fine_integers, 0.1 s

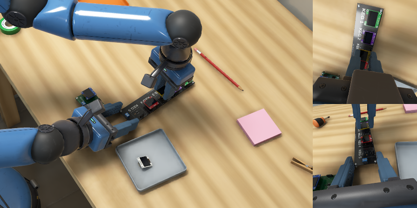R 521 243 868, 43 81 -40, 88 -47 0, 49. L 584 334 895, -11 5 -99, 88 -47 -12, 22. Camera 761 -370 1844, -15 56 -81, 93 35 7
52147,24264,86830,-19248,-11541,-12611,4885,58414,33380,89503,-26051,-15643,979,2155

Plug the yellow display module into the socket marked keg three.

52158,24289,86804,-19249,-11544,-12597,4000,58431,33307,89124,-26070,-15635,939,1259
